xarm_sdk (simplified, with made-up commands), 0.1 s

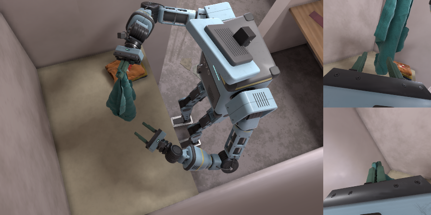R 567 15 630, 59 80 -8, 75 -59 -30, 3. L 507 163 289, 60 -80 3, -80 -60 -1, 55. Base. Camera 665 547 1670, -20 -32 -93, -95 29 11
right.set_servo_cartesian([567.0, 14.8, 629.6, -104.9, -71.6, -22.3])
right.set_gripper_position(22)
left.set_servo_cartesian([506.7, 163.4, 289.3, -10.1, -88.2, 137.1])
left.set_gripper_position(427)
base.move(0.0, 0.0, 0.0)

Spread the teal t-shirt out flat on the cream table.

right.set_servo_cartesian([558.7, 13.0, 627.8, -105.2, -68.0, -18.5])
right.set_gripper_position(35)
left.set_servo_cartesian([499.2, 162.6, 292.3, -10.1, -88.2, 134.6])
base.move(0.1, -0.1, 0.0)
